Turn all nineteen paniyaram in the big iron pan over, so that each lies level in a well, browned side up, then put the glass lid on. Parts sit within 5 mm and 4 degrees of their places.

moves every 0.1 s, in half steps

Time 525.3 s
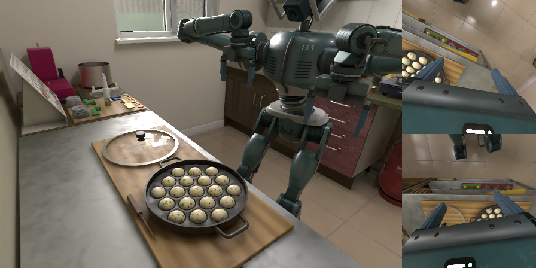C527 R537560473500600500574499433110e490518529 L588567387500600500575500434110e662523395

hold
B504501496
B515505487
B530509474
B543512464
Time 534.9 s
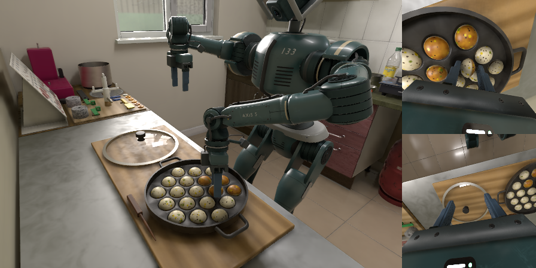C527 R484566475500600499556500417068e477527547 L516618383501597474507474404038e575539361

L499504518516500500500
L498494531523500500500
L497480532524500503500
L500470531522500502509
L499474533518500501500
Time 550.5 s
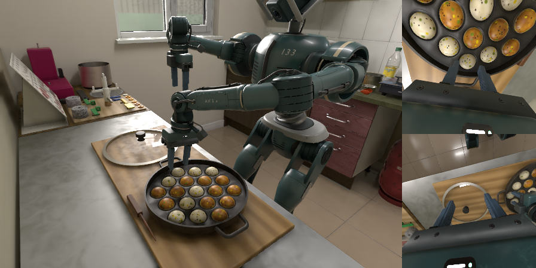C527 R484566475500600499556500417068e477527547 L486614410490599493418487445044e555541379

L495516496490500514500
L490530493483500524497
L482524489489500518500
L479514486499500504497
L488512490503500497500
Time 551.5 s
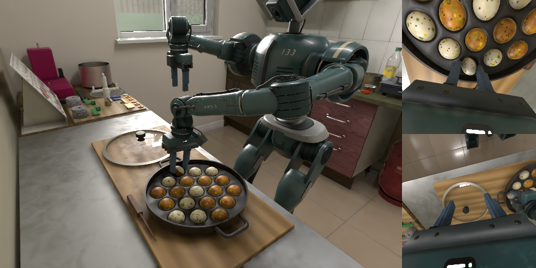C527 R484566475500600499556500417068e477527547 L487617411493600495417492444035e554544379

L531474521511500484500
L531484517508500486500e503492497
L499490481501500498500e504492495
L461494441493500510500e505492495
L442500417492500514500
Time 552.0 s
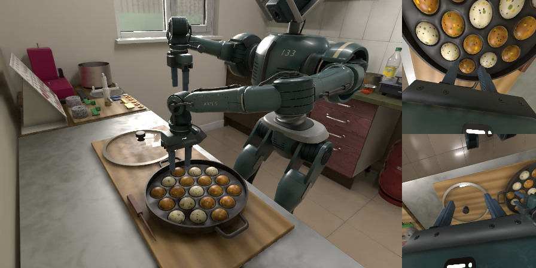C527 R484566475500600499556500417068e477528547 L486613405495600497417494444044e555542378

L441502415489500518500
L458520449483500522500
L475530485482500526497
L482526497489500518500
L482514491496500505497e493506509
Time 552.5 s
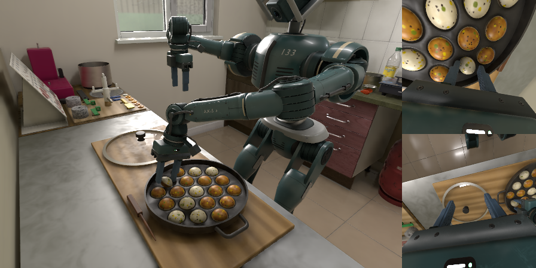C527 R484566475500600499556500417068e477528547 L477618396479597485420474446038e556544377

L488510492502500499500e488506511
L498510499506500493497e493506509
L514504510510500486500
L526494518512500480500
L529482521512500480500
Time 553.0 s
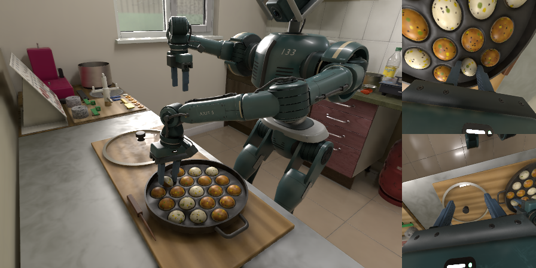C527 R484566475500600499556500417068e477527547 L479619397488599492418486445035e554545380

L528472520513500483509
L526476518511500482500
L528484512508502486500
L526488489505516495500
L523488463501530502500
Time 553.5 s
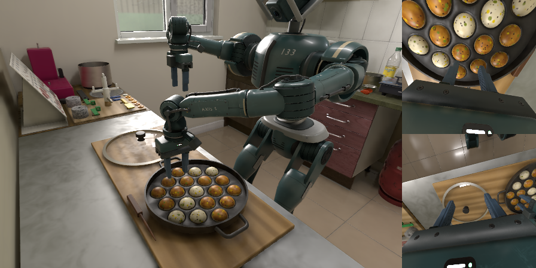C527 R484566475500600499556499417068e477527547 L487613398500600501413500451044e556544377

L522492452501538504500
L522496450499538504500e532490467
L522500450498538506500e534490468
L522500450500538506500
L522500450500538506500
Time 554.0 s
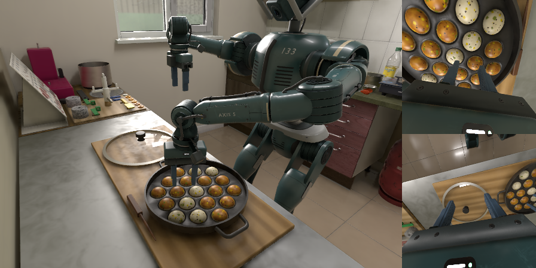C527 R484566475500600499556499417068e477527547 L493612385495600501401496486044e566542368

L522500452498538506500
L522498452498538506500
L524500451501538504500
L524500451501538504500
L522500452498538506500
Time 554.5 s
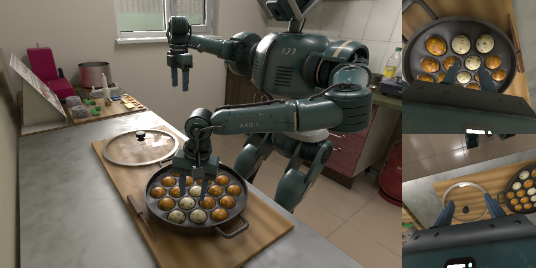C527 R484566475500600499556499417068e477527547 L499612371491600503403491522044e576543361

L522504452498538506500
L521510454500536506500e527504485
L514508466501524504500e519498491
L507502481499512502500e507496496
Le502498499
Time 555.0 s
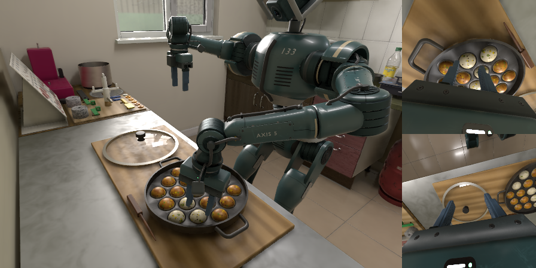C527 R484566475500600499556500417068e477527547 L503614362489599506411487544044e583543357

hold
hold
hold
L493514502506500514500
L486528506511500526497
L481526509509500519500
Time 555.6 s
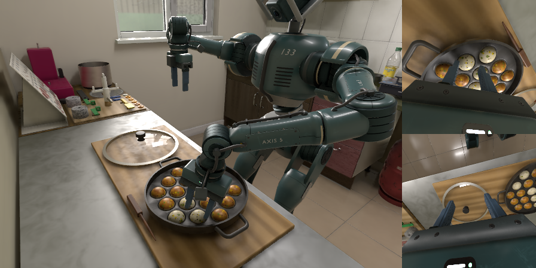C527 R484566475500600499556500417068e477527547 L502617363479597510413477543043e586546356

L478514511503500505500
L485510508499500496497
L500510500496500491500
L517506492492500485497
L527496487489500480500
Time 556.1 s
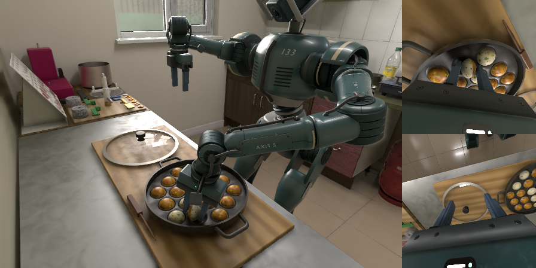C527 R484566475500600499556500417068e477527547 L501620364483598508412482543036e582548358

L529480485489500478500
L531470486491500481509
L536474483492500483500
L532484482494500486500
L481490493499500498500
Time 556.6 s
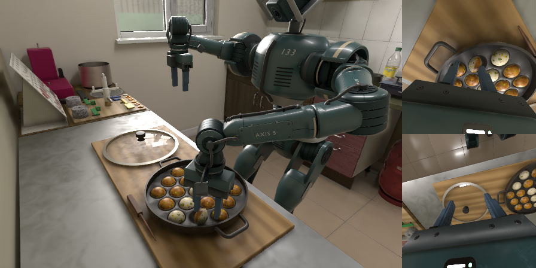C527 R484566475500600499556500417068e477527547 L509614360499600500410499544045e582543358

L428494505506500510500
L397500510508500517500e433512539
L398506509509500519500
L435518511511500526500
L476530512513500529497
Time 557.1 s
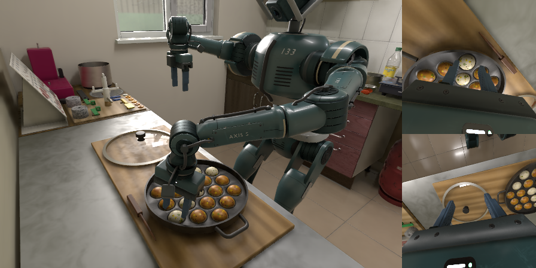C527 R484566475500600499556499417068e477527547 L488615362485599508412483543045e569547365

L487524509509500519500
L480514511503500505497
L485510508499500498500
L499510502496500493497
L517504492492500485500
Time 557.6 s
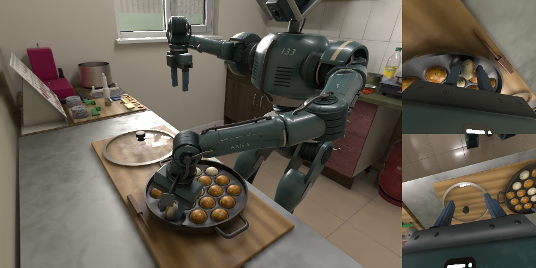C527 R484566475500600499556500417068e477527547 L485620363480597510413477543036e569551366

L527494487489500478500
L532480484489500478500
L531472486491500481508
L532476484490500483500
L530486490494500486500
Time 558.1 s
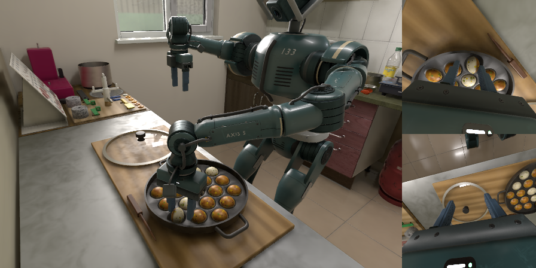C527 R484566475500600499556500417068e477527547 L493615359498600501410498544044e567546367

L519490522501500498500e518482486
L507492556505500512500
L504496580508500517500
L503504584510500517500
L495518548512500522500
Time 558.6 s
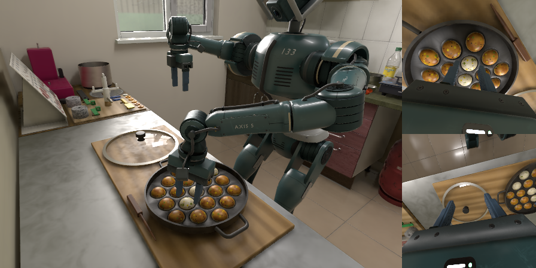C527 R484566475500600499556499417068e477527547 L496614374490599504411489544044e574544362

L483528508515500529497
L478524498511500520500
L476516504503500505497
L484510506499500498500
L500510500496500493497
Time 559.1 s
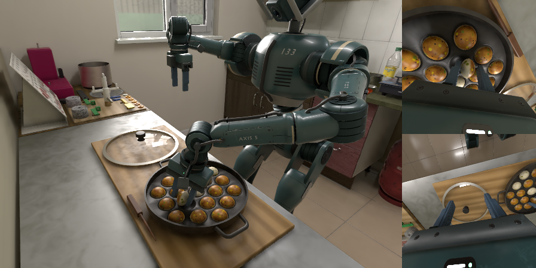C527 R484566475500600499556499417068e477527547 L491619376478597511413475543038e576549362

L515504492492500485500
L525496486489500478500
L532482484489500478500e489474503
L531470486489500480509e496468501
L531474486491500481500e498472501
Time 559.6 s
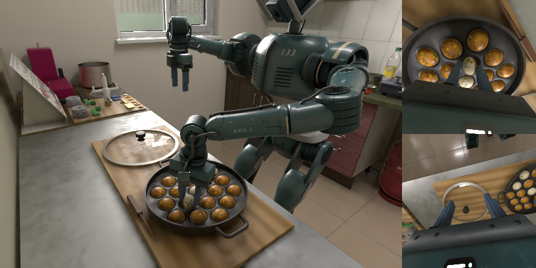C527 R484566475500600500556500417068e477528547 L498616373494600502410494544038e573544363

L531486492496500486500
L520494531503500505500
L507496573511500522500
L500498575509500519500
L499500554
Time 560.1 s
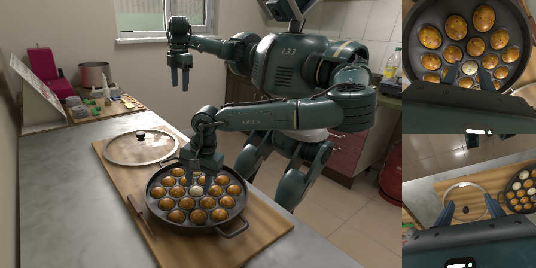C527 R484566475500600499556500417068e477527547 L502614383489599505411488544044e578543360

L498500529
hold
hold
hold
L493514502508500515500
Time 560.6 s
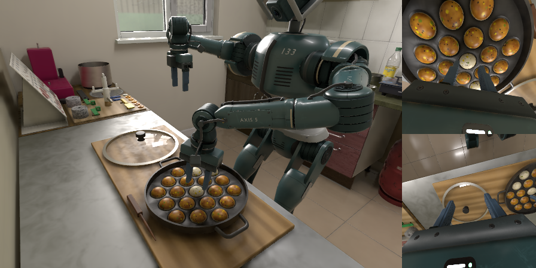C527 R484566475500600499556500417068e477527547 L502614387489599505411488544044e577543360

L486528504513500527497
L483526508509500519500
L478514511503500505497
L485510508499500496500
L499510502496500493497
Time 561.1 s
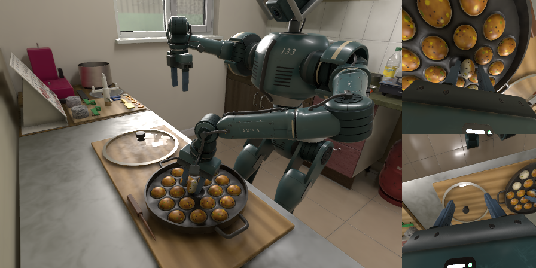C527 R484566475500600499556499417068e477527547 L497619389478597511413475543038e578548360

L517506492492500485500
L527494487489500478500e486480506
L529480485489500478500e491470504
L529472485491500481509
L531476486492500483500
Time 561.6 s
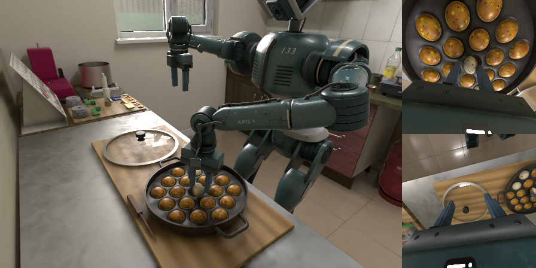C527 R484566475500600499556499417068e477527547 L504615386496600502410496544042e575543361

L531486492494500486500
L526490526497500495500
L521492566503500505500
L520494585506500510500
L521498587505500512500e498496499
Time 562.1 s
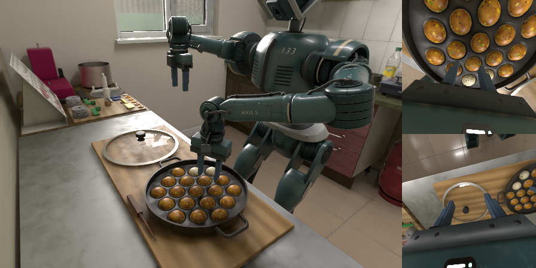C527 R484566475500600499556500417068e477527548 L510613397496600502410496544044e576541361

L523502594507500512500
L523506596507500512500
L507518556511500520500
L487528511515500527497
L476524497
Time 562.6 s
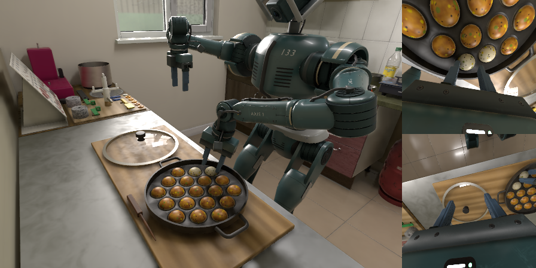C527 R484565475500600499556500417068e477528547 L512618413477597511413475542041e579545360

L476514506503500505497
L486510506499500498500
L500510500496500493497
L515506492492500485500
L525496486489500478500
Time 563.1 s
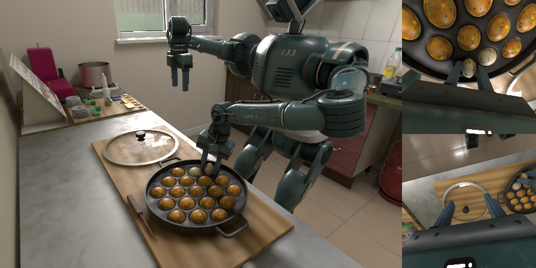C527 R484566475500600499556500417068e477528547 L512620413485599507411483543035e575546362

L530480483489500478500
L532470484489500480509
L536474483490500483500
L532486484494500486500
L484490491501500498500e492488506
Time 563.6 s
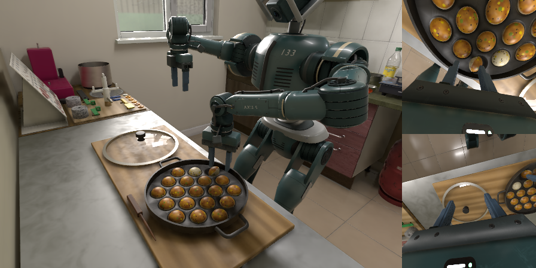C527 R484566475500600499556500417068e477528547 L519614409500600500410500544044e574541362

L430492505506500510500
L403498512508500517500
L407504513508500517500
L442502508505500512500
hold
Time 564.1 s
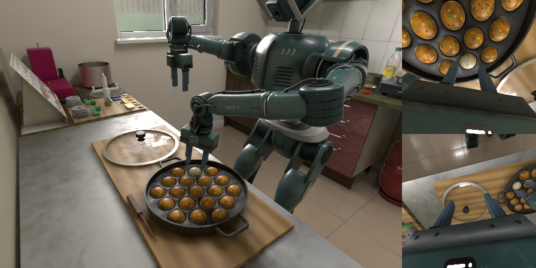C527 R484566475500600499556500417068e477527547 L500614411489599505411488544044e566543367

hold
hold
L493516502508500515500
L486530506513500527497
L481526509509500519500
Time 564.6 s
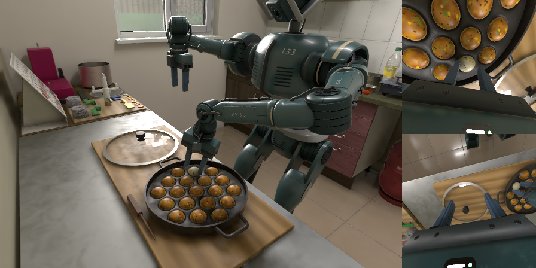C527 R484566475500600499556500417068e477527547 L498617412479597510413476543041e570546365

L478514512503500505497
L485510508497500495500
L500510500496500491497
L517504490492500485500
L527494487489500480500
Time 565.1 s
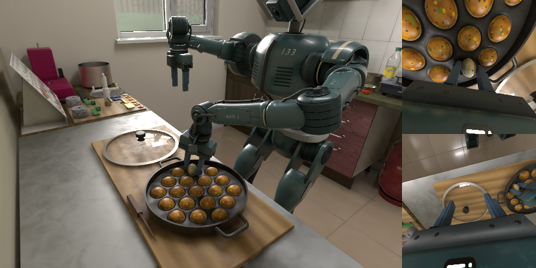C527 R484566475500600499556500417068e477527547 L498620412485599507411483543035e566548368

L529480485489500478500
L531472486491500481509e490468506
L529476485492500483500
L527484487492500485500
L518478488494500490500
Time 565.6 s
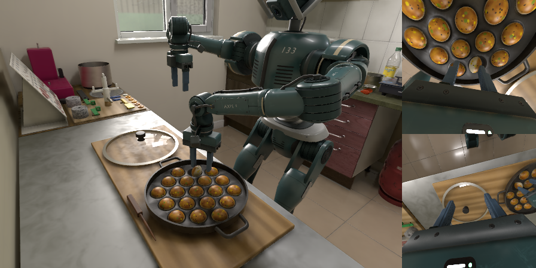C527 R484566475500600499556499417068e477527548 L505614409500600499410500544044e565541368

R496502499 L514464487
R481512493500502500500 L527456462
R463526485500504500500 L546460432
R444540478500506500500 L555470416
R430548474500506500500 L558478412e585482457
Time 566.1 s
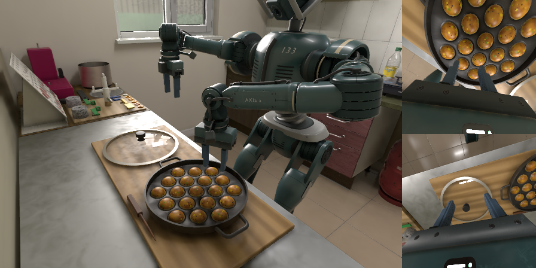C527 R474572471500600499553499415068e476529545 L516604393502600499410502544044e578536360

R424550474500506500500 L560482411
R427550473499506502500 L560482411
R428552474499504502500e492512471 L560482411
R432558475499504502500 L560484411
R438564478499506502500 L561484409
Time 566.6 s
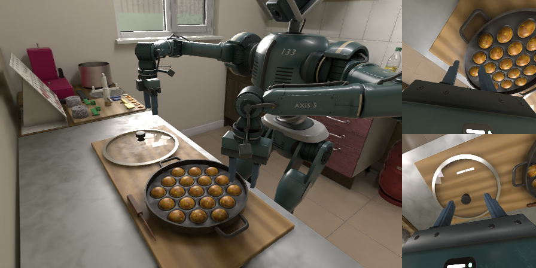C527 R455587464500600500549500413068e473535537 L533599369502600499410502544044e602534352

R447570481499506502500 L559484409
R465564486499506502500 L559484411e571496497
R479554492500506500500 L560484411e564494501
R490536497500506500500 L560482411e565498504
R498522499499504502500 L557484414
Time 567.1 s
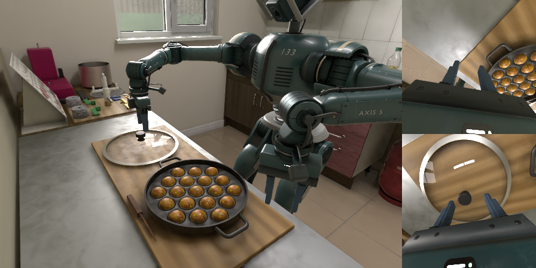C527 R447601462500600500544500410068e472541532 L550594344502600499410502544044e622534351

R501510498499504502500 L546488434
R500508500500506500500 L531492457
L514496479
hold
L500500500
hold
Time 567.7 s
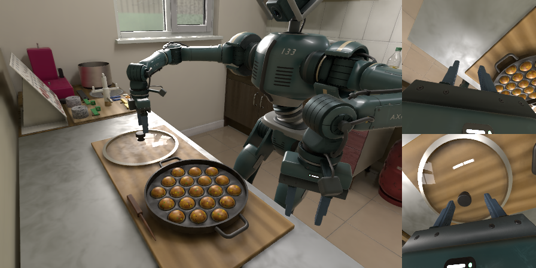C527 R447603462500600500542500409068e472542532 L556593336502600499410502544044e628535352

R498504501500500500497
R483524510
R472546517500500500489
R480548513
R493536504500500500494
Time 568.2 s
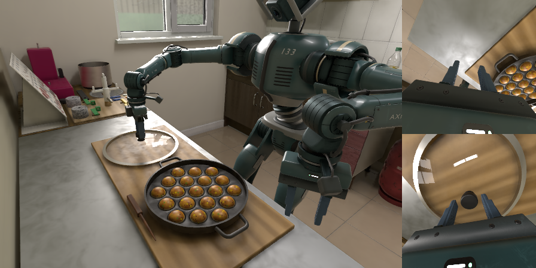C527 R443611464500600500541500409056e472545532 L556593336502600499410502544044e628535352

R501520498
R501512498
R500506500
hold
hold
R500498500500500500477
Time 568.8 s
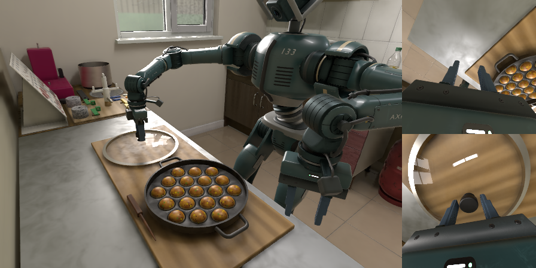C527 R443614464500600500541500409051e472547531 L556593336502600499410502544044e628535352

hold
hold
R500500500
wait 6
R500488500
R500472500
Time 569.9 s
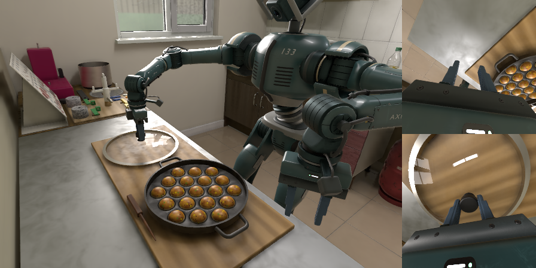C527 R444614464500600500542500409038e472546532 L556593336502600499410502544044e628535352

R498450499
R502436494
R514426479
R530430461 L500500500
R547456438
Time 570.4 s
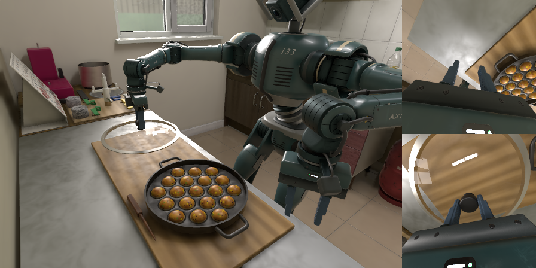C527 R446598460500600500541500409038e472540530 L556593336502600499410502544044e628535352

R559486425
R563498418e499498437
R562500420e503498432
R562498420e506498429
R564498420e510500426
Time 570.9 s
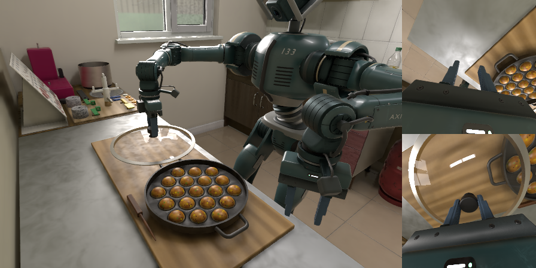C527 R461597440500600500541500409038e472540512 L556593336502600499410502544044e628535352

R564498420e515498425
R562498420e520498422
R563498418e526500422
R562498420e531500421
R562498420
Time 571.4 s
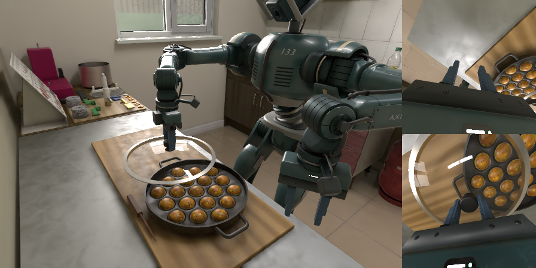C527 R480598416501600501541500409038e479540490 L556593336502600499410502544044e628535352

R562498420
R564498420
R562496422498500501500
R553496432
R542498445
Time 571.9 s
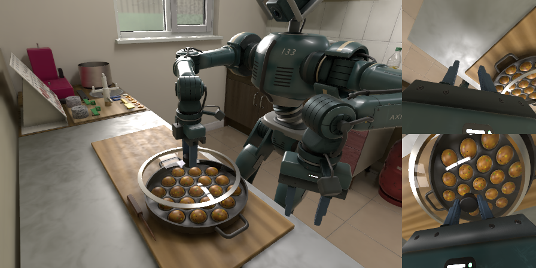C527 R497598394500600500541500409038e493541469 L556593336502600499410502544044e628535352

R529502463
R519508476
R507514490
R503514497
R500506500
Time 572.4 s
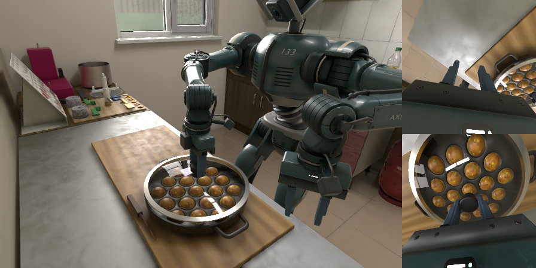C527 R501602388500600500541500409038e500543463 L556593336502600499410502544044e628535352

hold
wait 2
R500496500
R500498500
R500502500
R500504500
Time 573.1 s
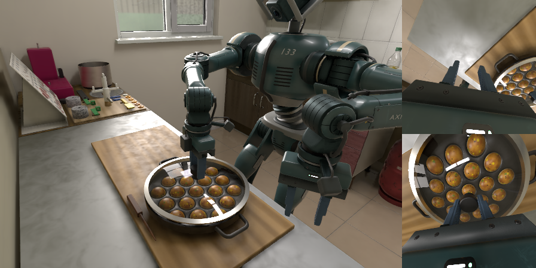C527 R501603388500600500541500409038e500544463 L556593336502600499410502544044e628535352

R500506500
R500508500
R500506500
R500506500500500500522
hold
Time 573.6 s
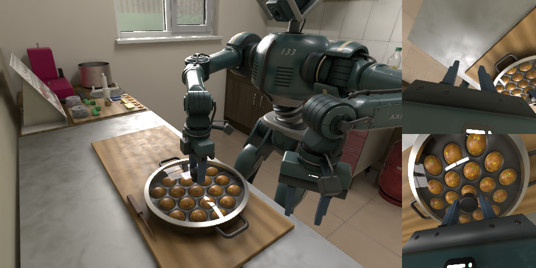C527 R501606388500600500541500409049e501545462 L556593336502600499410502544044e628535352

hold
hold
hold
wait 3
R500478500
R499454502
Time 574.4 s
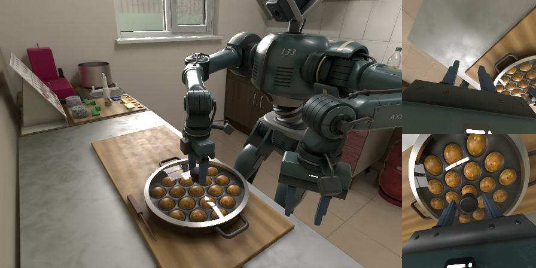C527 R501604388500600500541500409060e500544463 L556593336502600499410502544044e628535352

R500434506
R498426514
R494432536
R492444556
R489452568
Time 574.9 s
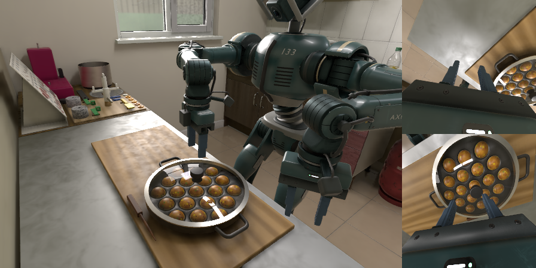C527 R500588394500600499541499409060e493535470 L556593336502600499410502544044e628535352

R490458566
R494476542
hold
R500500500
R501500498502500501500
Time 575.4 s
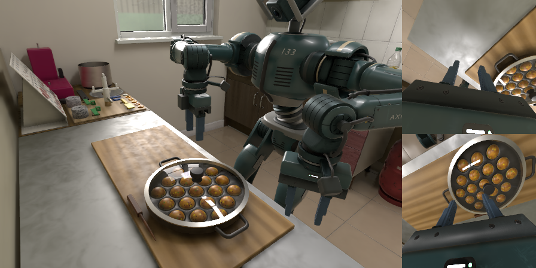C527 R499580405500600500541500409060e486532478 L556593336502600499410502544044e628535352

R500500500
hold
hold
hold
hold
